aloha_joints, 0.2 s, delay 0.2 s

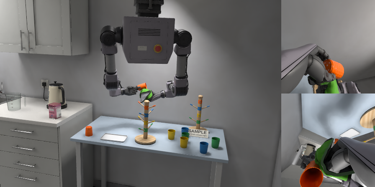R joints 8 5 81 82 -78 109, 497 -65 1117, 37 85 38, -13 46 -88, 2, tips 15 32 125, 21 50 125, 5 48 126, -12 43 55, -28 40 51. L joints 22 -3 61 92 -68 7, 539 -25 1156, -25 -95 18, -94 29 20, 42, tips 15 -17 125, 23 -74 126, 5 -74 126, -12 -43 56, -28 -40 51. Torso joints 746. Base. Camera -1498 201 1568, 97 -11 -22, -11 -99 3
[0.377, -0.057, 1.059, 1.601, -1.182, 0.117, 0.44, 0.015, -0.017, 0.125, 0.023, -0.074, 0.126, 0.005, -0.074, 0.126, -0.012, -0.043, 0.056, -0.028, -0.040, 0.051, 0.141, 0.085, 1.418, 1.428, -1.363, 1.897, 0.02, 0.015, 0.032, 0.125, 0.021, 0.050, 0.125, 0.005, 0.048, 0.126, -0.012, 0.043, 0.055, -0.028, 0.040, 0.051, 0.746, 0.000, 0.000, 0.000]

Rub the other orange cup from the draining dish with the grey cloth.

[0.416, -0.045, 0.935, 1.760, -1.196, -0.171, 0.28, 0.018, -0.050, 0.116, 0.022, -0.057, 0.122, 0.005, -0.058, 0.120, -0.012, -0.043, 0.056, -0.028, -0.040, 0.051, 0.042, 0.100, 1.661, 1.413, -1.435, 2.577, 0.00, 0.016, 0.052, 0.119, 0.020, 0.039, 0.121, 0.005, 0.039, 0.121, -0.012, 0.043, 0.056, -0.028, 0.040, 0.051, 0.746, 0.000, 0.000, 0.000]
